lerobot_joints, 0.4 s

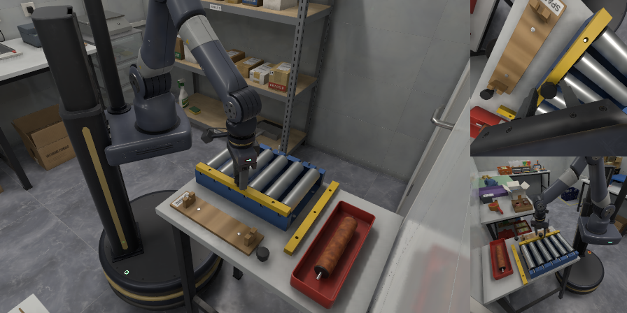R joints 71 37 90 0 53 115, 206 -423 875, 0 -1 -100, 10 100 -1, 46. Torso joints 460. Base. Camera -48 -989 1430, 31 73 -61, 93 -38 1
{"j1.pos": 70.8, "j2.pos": 37.1, "j3.pos": 89.8, "j4.pos": -0.1, "j5.pos": 52.8, "j6.pos": 114.9, "grip.pos": 42, "t1.pos": 460.4, "forward.pos": 0.0, "left.pos": 0.0, "turn_left.pos": 0.0}

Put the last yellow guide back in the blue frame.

{"j1.pos": 68.5, "j2.pos": 36.1, "j3.pos": 81.8, "j4.pos": -0.1, "j5.pos": 61.5, "j6.pos": 110.3, "grip.pos": 42, "t1.pos": 460.4, "forward.pos": -0.1, "left.pos": 0.1, "turn_left.pos": 0.0}
